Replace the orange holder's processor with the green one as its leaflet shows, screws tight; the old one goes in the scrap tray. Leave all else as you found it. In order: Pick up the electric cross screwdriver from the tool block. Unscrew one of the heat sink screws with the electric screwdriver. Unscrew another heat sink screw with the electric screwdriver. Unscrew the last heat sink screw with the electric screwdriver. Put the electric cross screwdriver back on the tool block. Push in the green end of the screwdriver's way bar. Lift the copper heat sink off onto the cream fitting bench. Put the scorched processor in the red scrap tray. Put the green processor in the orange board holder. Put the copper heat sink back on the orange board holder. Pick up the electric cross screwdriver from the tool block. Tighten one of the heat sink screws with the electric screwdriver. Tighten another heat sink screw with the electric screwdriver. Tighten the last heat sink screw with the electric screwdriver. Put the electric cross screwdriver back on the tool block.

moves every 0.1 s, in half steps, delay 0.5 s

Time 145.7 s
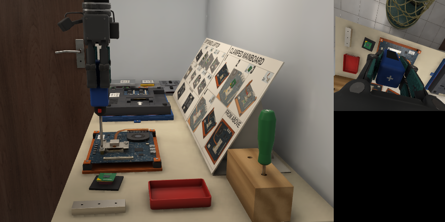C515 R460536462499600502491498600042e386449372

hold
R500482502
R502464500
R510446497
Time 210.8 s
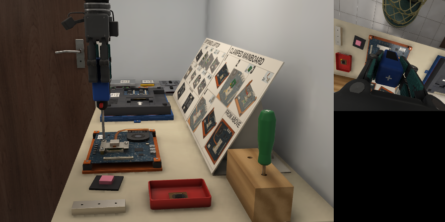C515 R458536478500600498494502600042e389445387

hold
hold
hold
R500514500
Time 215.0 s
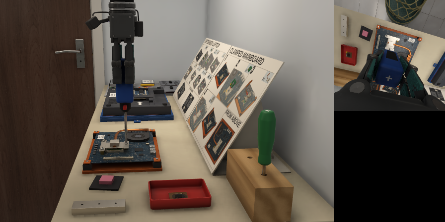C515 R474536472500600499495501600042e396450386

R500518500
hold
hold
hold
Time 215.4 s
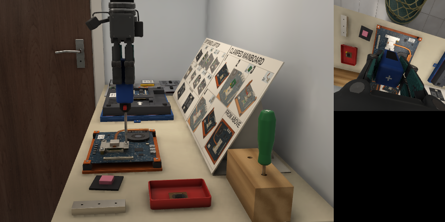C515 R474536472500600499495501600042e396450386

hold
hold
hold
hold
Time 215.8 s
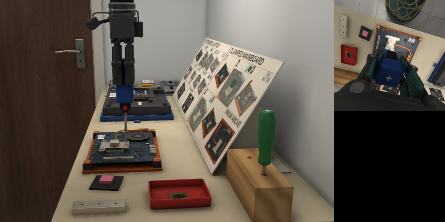C515 R474536472500600499495501600042e396450386

hold
hold
hold
hold
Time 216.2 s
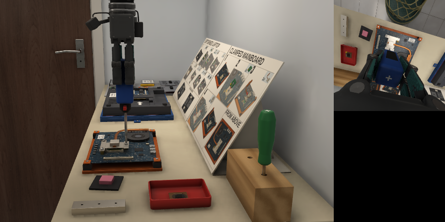C515 R474536472500600499494501600042e396450386

hold
hold
hold
hold
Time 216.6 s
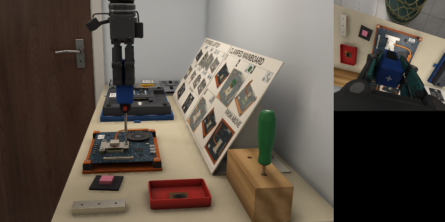C515 R474536472500600499494501600042e397450385

hold
hold
hold
R500506500500504502500
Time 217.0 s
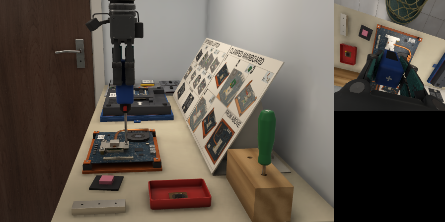C515 R474536472500600499492501600042e397450385

R500498500500502502500
R500494500500500502500e504504494
R498490500500498502500
R498484498
R498478500
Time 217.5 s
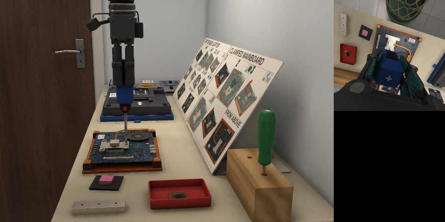C515 R474536472500600499493501600042e397450385

R500482502
R500484502
hold
hold
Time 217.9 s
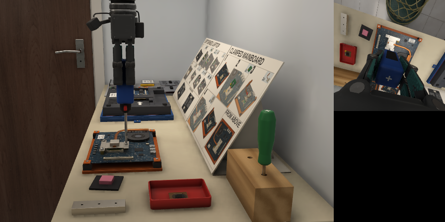C515 R474535471499600499492501600042e397451384

hold
hold
R500490500500504498500
R500482500500512498500
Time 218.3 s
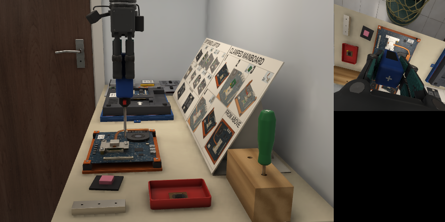C515 R474532471499600499492501600042e396450385

R500472500500520500500
R500466502500524500500
R500462500500528500500e481484515
R500460498500530500500e481486515
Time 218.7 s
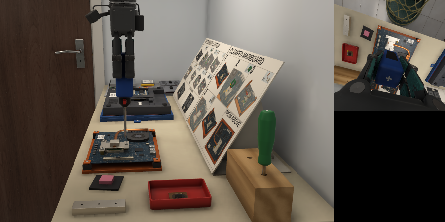C515 R474531471500600499493501600042e396449385

R510466493500530500500e485488515
R523472487500530500500e493492518
R543482474498532500500e505498516
R560492463498534500500
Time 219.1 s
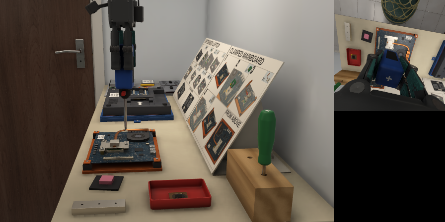C515 R474525472499600499511501599042e391446388

R568498457500536500500
R570498457500536498500
R570498457500536498500e527514511
R570498455500536498500e532516510
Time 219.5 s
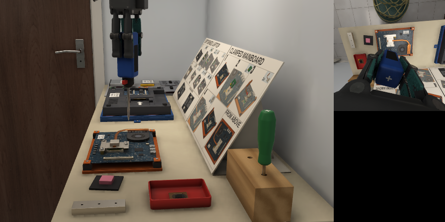C515 R479519468499600499534501594042e390445391

R570498453500536500500e533516514
R570496455498536500500e535518518
R570498457498536498500e537520518
R570498457498536498500e537522518
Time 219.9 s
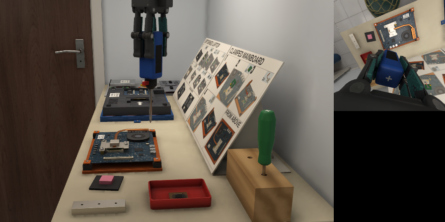C515 R495519459499600500558501581042e396447394

R570498455500536498500
R572498456500538498500
R570498455498536500500
R570498457498536500500
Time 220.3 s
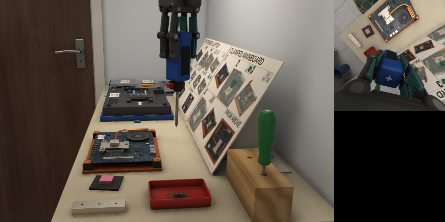C515 R511518449498600500578502562042e403451398

R570498457500536498500e551544513
R568500457500534498500e552548509
R558508461500530498500
R543518474498524498500
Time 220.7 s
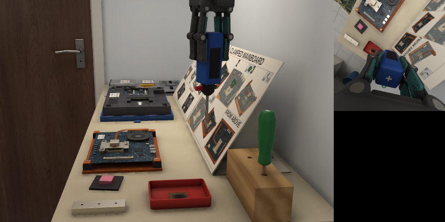C515 R526518439498600500592502538042e413458402

R525524487498514500500
R508526494
R500518498
R498504500
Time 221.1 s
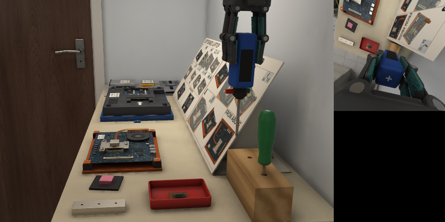C515 R541519430498600501599501513042e424468405

hold
hold
R498508502500500498500
R498516502
